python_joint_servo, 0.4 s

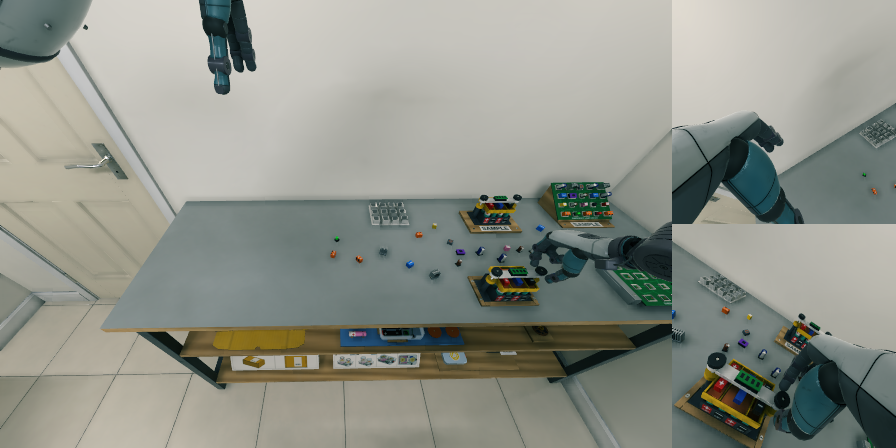R joints 57 98 -61 115 62 -31 36, 553 -564 113, 1 0 -100, 100 0 1, 16, tips 17 33 153, 27 84 155, 9 55 93. L joints 110 42 -50 113 69 -111 57, 655 159 553, 0 0 -100, -100 0 0, 119, tips 21 14 152, 30 -130 154, 6 -130 154. Torso joints 498. Base. Camera 186 -1 648, 72 -1 -70, -2 -100 0
right.servo_j([0.999, 1.705, -1.073, 2.005, 1.078, -0.542, 0.635])
right.gripper.move(0.016)
right.move_thumb(0.017, 0.033, 0.153)
right.move_index(0.027, 0.084, 0.155)
right.move_middle(0.009, 0.055, 0.093)
left.servo_j([1.926, 0.737, -0.875, 1.974, 1.203, -1.939, 0.999])
left.gripper.move(0.119)
left.move_thumb(0.021, 0.014, 0.152)
left.move_index(0.030, -0.130, 0.154)
left.move_middle(0.006, -0.130, 0.154)
torso.move(0.498)
base.move(0.000, 0.000, 0.000)

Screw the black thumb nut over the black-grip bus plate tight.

right.gripper.move(0.000)
right.move_thumb(0.005, 0.047, 0.153)
right.move_index(0.040, 0.070, 0.154)
right.move_middle(0.009, 0.055, 0.092)
